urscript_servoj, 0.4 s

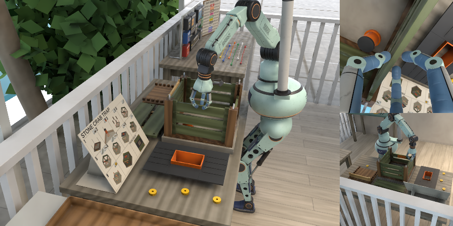R joints -60 40 82 -12 57 -22, 295 486 241, 5 -7 -100, 3 100 -6, 23, tips 0 -20 147, 17 10 147, -17 10 147. Torso joints 287. Base. Camera 71 1901 951, 23 -85 -47, -96 -27 3
servoj([-1.0426, 0.6899, 1.4339, -0.2148, 0.9986, -0.3794])
rq_move(213)
set_thumb([0.000, -0.020, 0.147])
set_index([0.017, 0.010, 0.147])
set_middle([-0.017, 0.010, 0.147])
set_torso([0.287])
set_base([0.000, 0.000, 0.0000])

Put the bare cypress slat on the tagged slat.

servoj([-0.9502, 0.5945, 1.4063, -0.1891, 1.0982, -0.3023])
set_middle([-0.018, 0.010, 0.147])
